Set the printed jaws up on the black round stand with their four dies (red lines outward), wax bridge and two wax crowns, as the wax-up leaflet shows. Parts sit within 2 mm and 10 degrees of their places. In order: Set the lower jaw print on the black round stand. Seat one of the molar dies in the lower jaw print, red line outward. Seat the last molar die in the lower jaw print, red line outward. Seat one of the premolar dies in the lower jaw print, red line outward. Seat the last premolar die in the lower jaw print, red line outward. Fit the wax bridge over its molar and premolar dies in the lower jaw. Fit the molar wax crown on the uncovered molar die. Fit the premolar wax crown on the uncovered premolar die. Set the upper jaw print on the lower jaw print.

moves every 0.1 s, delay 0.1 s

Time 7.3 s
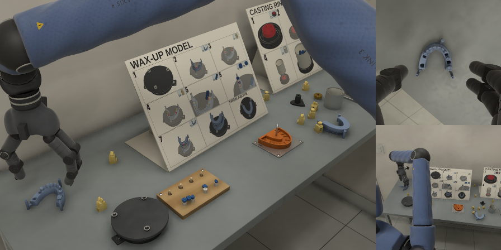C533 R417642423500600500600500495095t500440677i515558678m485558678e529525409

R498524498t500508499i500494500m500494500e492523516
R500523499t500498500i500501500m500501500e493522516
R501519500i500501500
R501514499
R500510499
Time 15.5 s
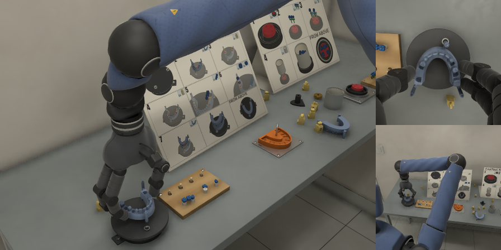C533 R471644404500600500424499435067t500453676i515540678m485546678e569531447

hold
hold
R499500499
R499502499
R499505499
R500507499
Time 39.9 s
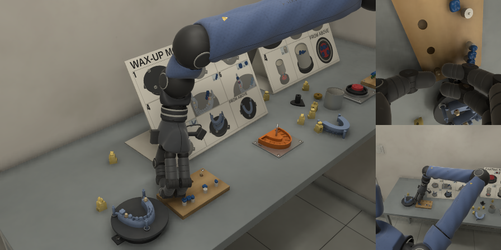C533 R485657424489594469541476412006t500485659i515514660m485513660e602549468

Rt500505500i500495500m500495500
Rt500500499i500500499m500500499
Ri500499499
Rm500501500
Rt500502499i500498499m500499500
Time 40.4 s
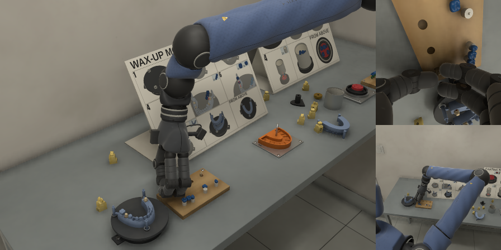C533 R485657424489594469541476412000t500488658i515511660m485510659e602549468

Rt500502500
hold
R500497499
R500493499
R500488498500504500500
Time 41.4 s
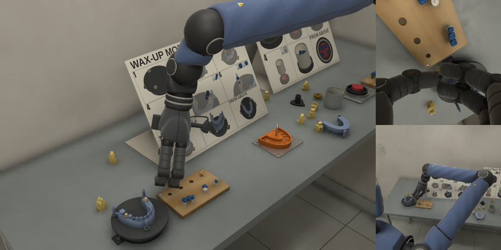C533 R484646422480594472512474404000t500488659i515511660m485509659e608548468

R472493457499525500500e476502499
R472498457498526500500e471501497
R477498464499526501500e474500496
R483499472499526501500e479500496
R488501480499525501500e483500497
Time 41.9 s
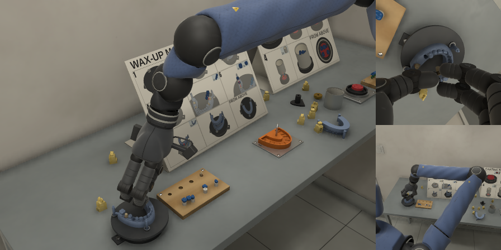C533 R472643404470594481472473408000t500489659i515511660m485509659e596547466

R492503486499522501500e487500498
R496503491499516501500
R498502496500508501500
hold
R500499499500500500500
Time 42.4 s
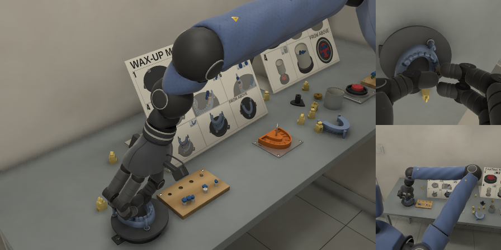C533 R468645398464593491444471423000t500489659i515511660m485509659e589546464

hold
R500499498502500499500
R500500498506499498500
R499500497509498497500
R499499497510498496500
R499500497509499496500
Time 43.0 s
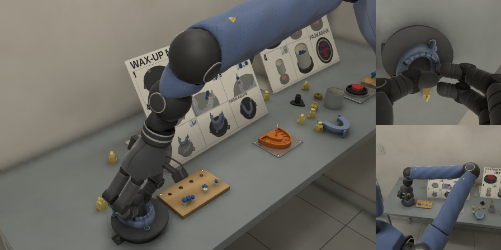C533 R469645398466594497444477420000t500489659i515511660m485509659e585542460

R500502498508500497500
R500505498505500498500
R500504499
R500503499501500500500
hold
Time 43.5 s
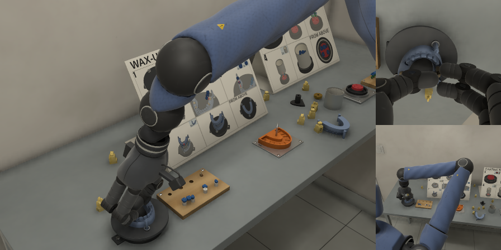C533 R469647398470595506444488418000t500489659i515511660m485509659e578537455

R499500498
hold
hold
R500500499
R500501499501500500500
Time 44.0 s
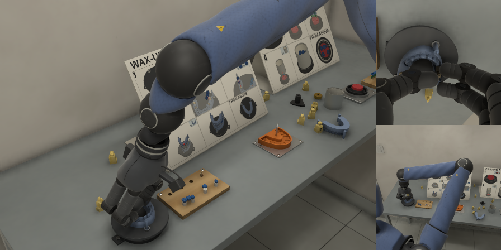C533 R468647398470595507444488418000t500489659i515511660m485509659e577537455

R499502498
R499504498
hold
hold
hold
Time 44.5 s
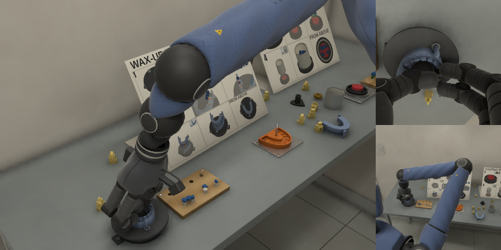C533 R468649398470595508444489418000t500489659i515511660m485509659e576537455

Rt500501499i500499500
hold
Rt500499500i500501500m500501500
Rt500497500i500502500m500503500
Rt500496500i500503500m500504500
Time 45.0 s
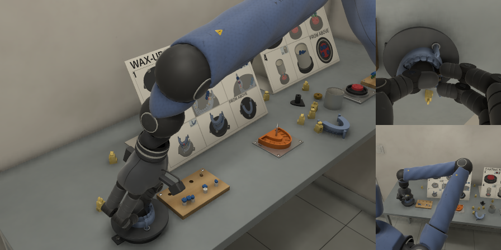C533 R468649398470595508444489418000t500489659i515511661m485509659e576537455

hold
Rm500503501
hold
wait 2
R500498499
R500495499
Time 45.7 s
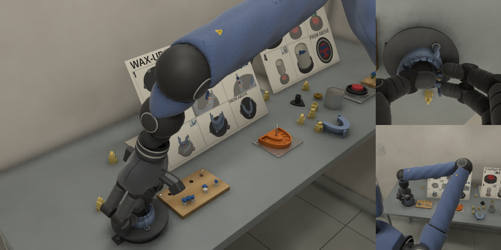C533 R468649398470595508444489418006t500485659i515514661m485513660e576537455

R500492499e504495499
R500488499500497500500e509495500
R502486502499494500500e516498504
R509487510498489501500
R517489519498484501500
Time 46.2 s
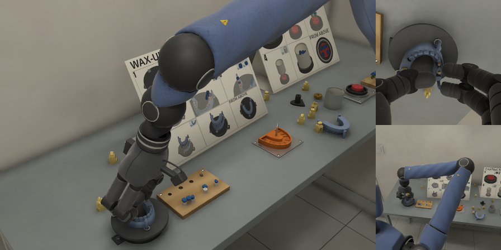C533 R469644399469595505449488415006t500485659i515514661m485514660e580535455

R525494528497482501500
R530497535497482500500e559519522
R533499539497482500500e560518518
R534498539497481500500e558517514
R534499539497481500500e554517511
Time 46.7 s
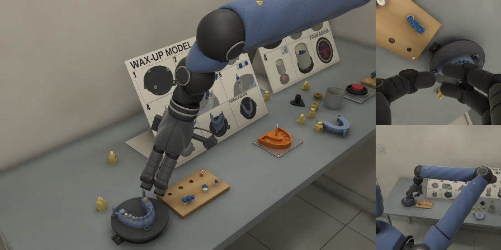C533 R483642416469594491479484404006t500485659i515514661m485514660e607542465

R534500539497482499500
R533501539498482499500
R531503538498482499500
R525511531498482499500e520509502
R518518521497482498500e506507503
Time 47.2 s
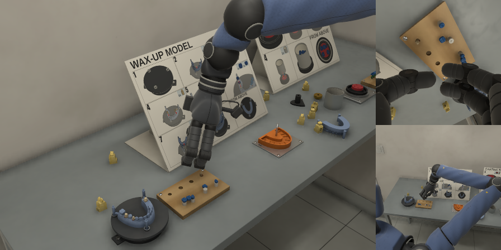C533 R501643436474594476512479403006t500485659i515514661m485514660e631550469

R509520511498482498500e492505503
R503518505498483498500e485504503
R500514501499486499500e484502502
R500510500499490499500
R500504499500495499500
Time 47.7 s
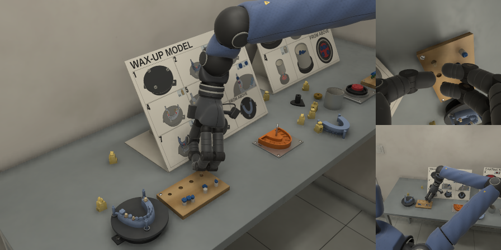C533 R505653441485593466539474411006t500485659i515514661m485514660e628552470

hold
R499499498
hold
hold
hold
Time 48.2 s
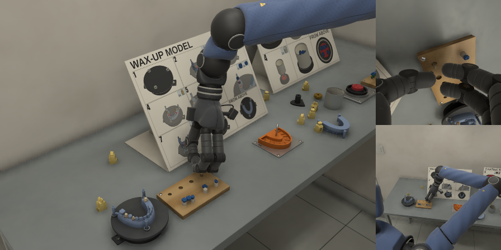C533 R505654441487593466541474412006t500485659i515514661m485514660e626552470

R500503499
R499507499501500500500
R499509499
R499507499
R500504499
hold
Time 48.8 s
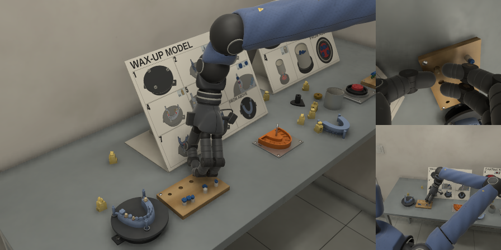C533 R504657441487593467541474412006t500485659i515514661m485514660e625553471

hold
hold
Rt500506500i500494499m500495500
hold
Rm500495500
Rt500500499i500499499m500500499
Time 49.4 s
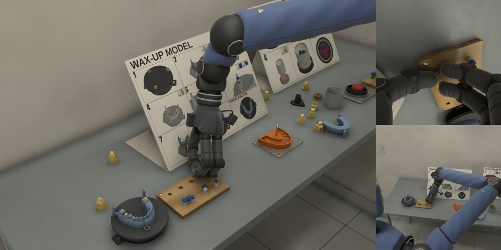C533 R504658441487593467541475412000t500488659i515511660m485510660e625554471

hold
hold
Rt500502499i500498499m500499500
hold
hold
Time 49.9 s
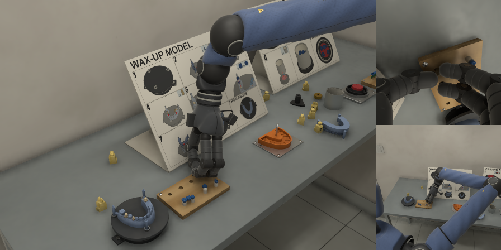C533 R504658441487593467541475412000t500488658i515510660m485510659e625554471

R499494499
R499490499500499500500
R499484498500491501500
R498480497500482501500
R493473492500476501500e474471487
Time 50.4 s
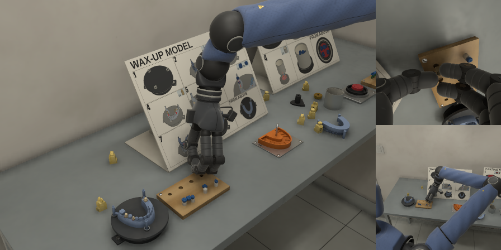C533 R504654441488593466545475414000t500488659i515511660m485509659e625552470

R486470484501475500500
R477477470501475500500
R468489458500476500500
R464498453500476500500
R464499452500475501500e439485479
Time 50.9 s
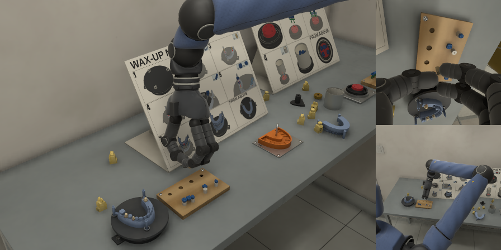C533 R496643430502593464577476441000t500488659i515511660m485509659e605538462

R467498456499475501500e443484476
R471498460499476501500e446485474
R476499469499476501500e452485473
R482501477500476501500
R489503485500479501500
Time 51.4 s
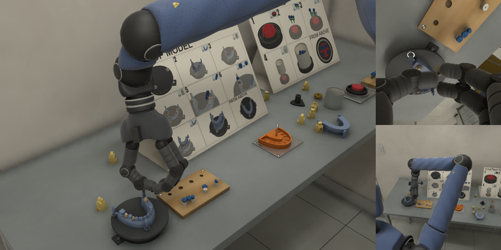C533 R481643409517593468595476481000t500488659i515511660m485509659e575529448

R493503490499483501500
R497502494499490501500
R499501498500496501500
hold
hold
